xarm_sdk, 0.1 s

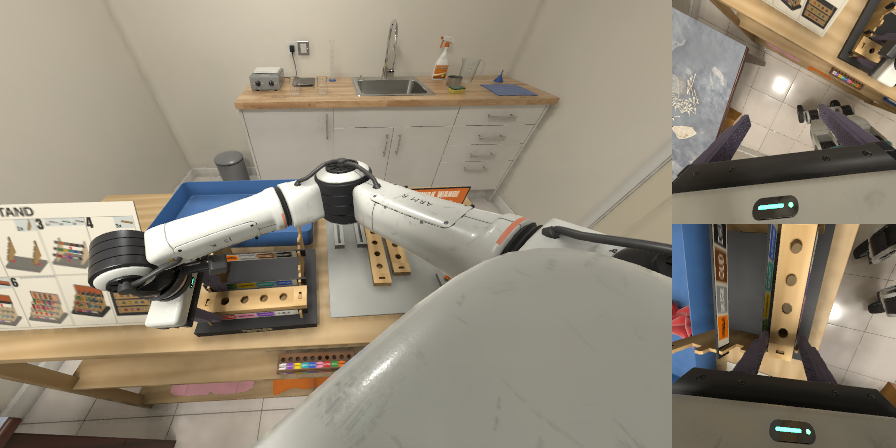R 479 24 83, 21 -14 -97, -82 52 -25, 57. L 380 330 324, 0 0 -100, 0 -100 0, 128. Base. Head -37 45. Camera 135 -49 562, 56 -43 -71, -60 -80 0
right.set_servo_cartesian([478.8, 24.2, 83.4, -165.2, -0.3, -122.4])
right.set_gripper_position(375)
left.set_servo_cartesian([380.0, 330.1, 324.1, 180.0, 0.0, 0.1])
left.set_gripper_position(850)
base.move(0.0, 0.0, 0.0)
head.move(-37.1, 45.0)

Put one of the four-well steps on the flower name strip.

right.set_servo_cartesian([477.2, 24.7, 95.0, -165.0, -0.3, -122.5])
right.set_gripper_position(413)
left.set_servo_cartesian([380.1, 330.1, 324.1, 180.0, 0.0, 0.1])
base.move(-0.2, -0.1, 0.0)
